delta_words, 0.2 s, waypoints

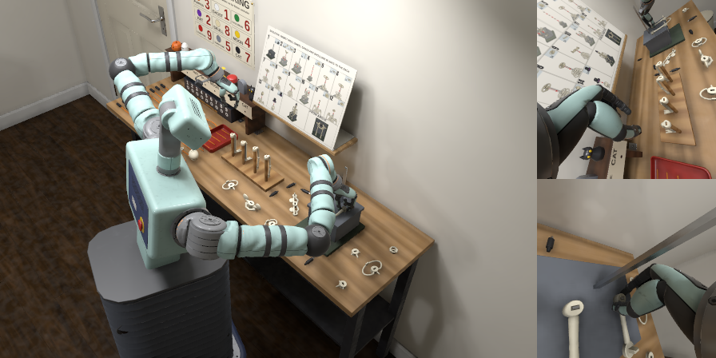R 272 1291 1242, -2 100 -5, 99 1 -10, 8, tips 14 24 105, 13 52 106, 6 37 57. L -134 1159 1654, 0 100 -1, -98 0 18, 14, tips 13 -21 105, 13 -58 106, 6 -37 62. Base. Camera 1409, 1 68 73, 100 -1 0

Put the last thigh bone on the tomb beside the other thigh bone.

R down 1 open 3t500498500i500503500m500500500 L right 0 close 1t500500500i500500500m500500500
